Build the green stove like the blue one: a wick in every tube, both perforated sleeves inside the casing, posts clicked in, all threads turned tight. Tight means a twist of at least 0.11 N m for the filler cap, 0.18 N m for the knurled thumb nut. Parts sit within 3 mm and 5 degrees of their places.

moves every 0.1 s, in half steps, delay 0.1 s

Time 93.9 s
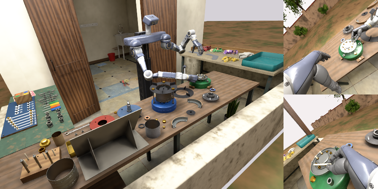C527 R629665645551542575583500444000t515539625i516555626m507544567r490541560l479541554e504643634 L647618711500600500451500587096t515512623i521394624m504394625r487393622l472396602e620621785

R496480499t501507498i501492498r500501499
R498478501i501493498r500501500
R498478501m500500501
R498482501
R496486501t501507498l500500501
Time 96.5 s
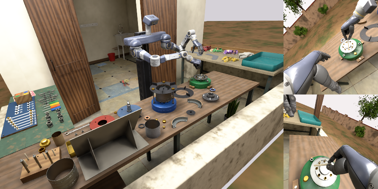C527 R636642655525596516596478480000t516538625i516555626m507544568r490541560l478541555e525601625 L648618711500600500451500587096t515512623i521394624m504394625r487393622l472396602e620621785

R507492519465490507500
R507494519465490507500
R507494519465490505500
R506494518464490505500
R505494520463492507500
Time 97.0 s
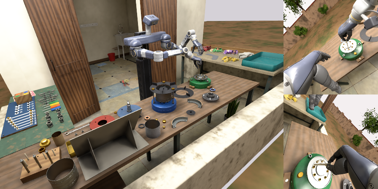C527 R639641659519597486598480497000t516538625i516555626m507544568r490541561l478541555e533594633 L648618711500600500451500587096t515512623i521394624m504394625r487393622l472396602e620621785

R507492520465492507500
R506494518467490506500e526476534
R504496516472490505500
R502498509482496504500
R499498504494498500500
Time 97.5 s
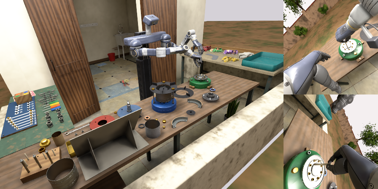C527 R641640662516590459599487510000t516538625i516555626m507544568r490541561l478541555e539588641 L648618711500600500451500587096t515512623i521394624m504394625r487393622l472396602e620621785

R496498499498500499500
hold
R498498501
hold
R497502503
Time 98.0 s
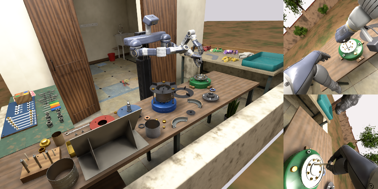C527 R641640662516589458599487510000t516538625i516555626m507544568r490541561l478541555e539588641 L647618711500600500451500587096t515512623i521394624m504394625r487393622l472396602e620621785

R500516506495500505500
R502530509490500508500
R502534507
R499528502498500501500
R496516499
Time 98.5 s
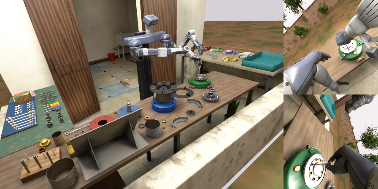C527 R642646664512588454599492510000t516538625i516555626m507544568r490541561l478541555e542592645 L648618711500600500451500587096t515512623i521394624m504394625r487393622l472396602e620621785

R496506499
hold
hold
hold
hold
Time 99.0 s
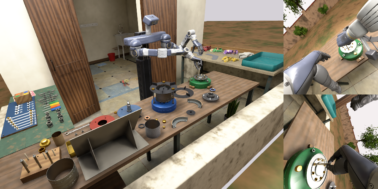C527 R642648663512588453599492510000t516538625i516555626m507544568r490541561l478541555e542592645 L648618711500600500451500587096t515512623i521394624m504394625r487393622l472396602e620621785

hold
hold
R496516501
R496534501e503514505
R498546501e502520507
R498548501e506522510
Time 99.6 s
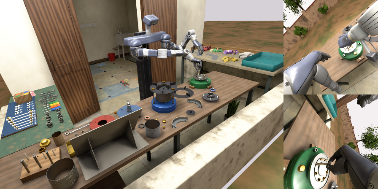C527 R642654663512588453599492510000t516538625i516555626m507544568r490541561l478541555e542595645 L647618711500600500451500587096t515512623i521394624m504394625r487393622l472396602e620621785

R498548501
R498540499
R496526499
hold
hold
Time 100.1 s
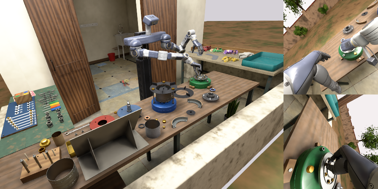C527 R642663664512588454599492510000t516538625i516555626m507544568r490541561l478541555e543599647 L647618711500600500451500587096t515512623i521394624m504394625r487393622l472396602e620621785

hold
Rt500503499i500497499
Rt499500500i500499500
Rt500498500i500501500
Rt500497500i500503500
Rt500496500i499504500
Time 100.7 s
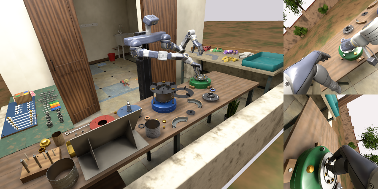C527 R642663664512588454599492510000t516536625i516556626m507544568r490541561l478541555e543599647 L647618711500600500451500587096t515512623i521394624m504394625r487393622l472396602e620621785

R498500499t500493499i499508499m500500502r500500501l500500501
Ri499507499r500499503l500499502
Rt499496500m500500502l501498503
Ri500502500m500500502r500499503l501499503
Rm499500502r500500502
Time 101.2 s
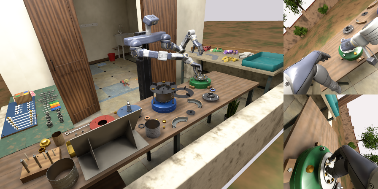C527 R642663663512588453599492510011t515529625i515565625m507544571r490540564l479539558e543599647 L647618711500600500451500587096t515512623i521394624m504394625r487393622l472396602e620621785

Rm499500502r500500502
Rm500500502
Rm500500502
Ri500499500
hold
R498488501
R496472501
R496454499
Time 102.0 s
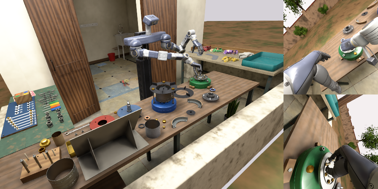C527 R642662664512588453599492510010t515529625i515564626m506544574r490540566l479539559e543598646 L648618711500600500451500587096t515512623i521394624m504394625r487393622l472396602e620621785

R498438499
R498422501e499460496
R498412501e497452497
R496410501e498454499
R496412501e496458501
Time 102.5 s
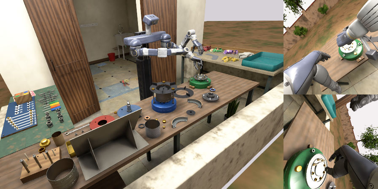C527 R642643663513588453599491510010t515529625i515564626m506544574r490540566l479539559e542588644 L647618711500600500451500587096t515512623i521394624m504394625r487393622l472396602e620621785

R498420499
R498438499
R496460501
R498482501
hold
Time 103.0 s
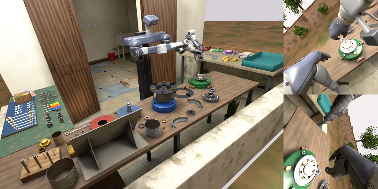C527 R642626664512588454599492510010t515529625i515564626m506544574r490540566l479539559e541582645 L647618711500600500451500587096t515512623i521394624m504394625r487393622l472396602e620621785

hold
R496498501
hold
hold
B500498500
B501494500
